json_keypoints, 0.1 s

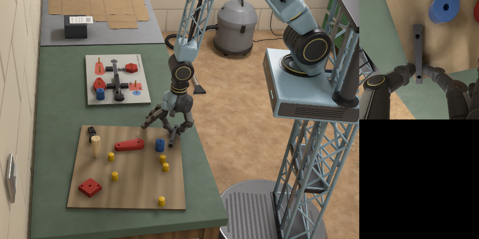R 505 118 898, 0 0 -100, 97 -23 0, 10, tips 0 -18 176, 30 114 166, 0 15 178, -30 114 165. Base. Camera 540 1535 2031, -3 -79 -61, -100 -3 9
{"arm": {"points": [504.8, 118.7, 1018.5, 490.1, 121.8, 898.5, 519.2, 115.0, 898.5], "thumb": [0.0, -18.1, 176.1], "index": [30.3, 113.7, 165.9], "middle": [0.0, 15.1, 178.4], "ring": [-30.3, 114.5, 165.1]}, "base": [0.0, 0.0, 0.000]}

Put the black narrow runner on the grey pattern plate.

{"arm": {"points": [524.3, 89.8, 1034.7, 514.3, 91.5, 914.7, 533.9, 87.4, 914.7], "thumb": [0.0, -14.6, 175.1], "index": [30.3, 114.3, 165.4], "middle": [0.0, 10.5, 177.2], "ring": [-30.3, 113.2, 165.7]}, "base": [0.2, 0.0, 0.000]}
